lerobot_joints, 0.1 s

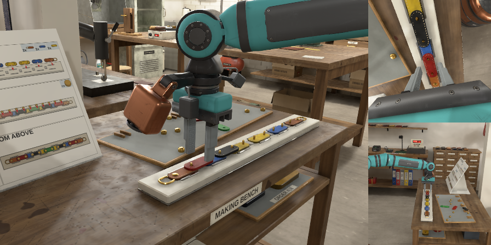R joints -7 10 91 0 79 -63, 748 85 53, 0 0 -100, -94 35 0, 40. Camera 512 704 333, 38 -87 -32, -91 -41 2
{"j1.pos": -7.1, "j2.pos": 9.5, "j3.pos": 91.3, "j4.pos": -0.2, "j5.pos": 79.1, "j6.pos": -62.6, "grip.pos": 36}

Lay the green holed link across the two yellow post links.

{"j1.pos": -5.1, "j2.pos": 9.5, "j3.pos": 90.0, "j4.pos": 0.0, "j5.pos": 80.2, "j6.pos": -56.6, "grip.pos": 36}
